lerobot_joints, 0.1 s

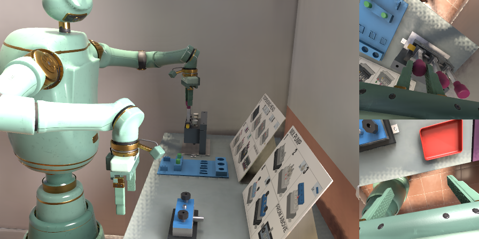R joints 37 85 -41 116 113 -101 60, 367 -436 955, 0 0 -100, 0 -100 0, 110. L joints 74 60 -62 101 125 -125 -79, 474 347 1015, 0 0 -100, -33 94 0, 26. Torso joints 349. Base. Camera 562 -1246 1404, -8 96 -28, 100 9 2
{"right_j1.pos": 37.3, "right_j2.pos": 84.7, "right_j3.pos": -40.5, "right_j4.pos": 115.9, "right_j5.pos": 112.7, "right_j6.pos": -100.6, "right_j7.pos": 60.4, "right_grip.pos": 100, "left_j1.pos": 74.5, "left_j2.pos": 59.8, "left_j3.pos": -62.0, "left_j4.pos": 101.2, "left_j5.pos": 124.8, "left_j6.pos": -125.2, "left_j7.pos": -78.8, "left_grip.pos": 24, "t1.pos": 349.3, "forward.pos": 0.0, "left.pos": 0.0, "turn_left.pos": 0.0}

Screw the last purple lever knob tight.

{"right_j1.pos": 37.3, "right_j2.pos": 84.7, "right_j3.pos": -40.5, "right_j4.pos": 115.8, "right_j5.pos": 112.7, "right_j6.pos": -100.6, "right_j7.pos": 60.4, "right_grip.pos": 100, "left_j1.pos": 73.4, "left_j2.pos": 59.5, "left_j3.pos": -60.7, "left_j4.pos": 101.2, "left_j5.pos": 124.9, "left_j6.pos": -126.2, "left_j7.pos": -86.8, "left_grip.pos": 0, "t1.pos": 349.3, "forward.pos": 0.0, "left.pos": 0.1, "turn_left.pos": 0.0}
